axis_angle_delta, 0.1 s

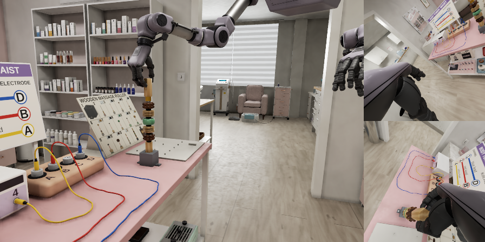R 593 -305 1105, -36 -7 -93, 91 18 -37, 28, tips 15 25 124, 22 67 125, 5 68 126, -12 42 56, -27 39 52. L 292 316 1098, 20 14 -97, -97 19 -17, 96, tips 15 12 123, 26 -105 124, 5 -106 125, -16 -106 122, -40 -102 103. Base. Camera 1165 587 1141, -63 -75 -18, -77 64 1

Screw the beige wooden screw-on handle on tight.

right position: 0.0 -0.1 0.0; rotation: -0.01 0.01 -1.00 28.5; gripper: 1.3; thumb: 0.2 1.9 -0.5; index: -0.1 -0.9 -0.2; middle: 0.0 -1.1 -0.3; ring: 0.0 -0.1 0.0; little: 0.0 0.0 0.0
left position: 0.0 0.0 0.0
base: 0.0 0.0 0.0
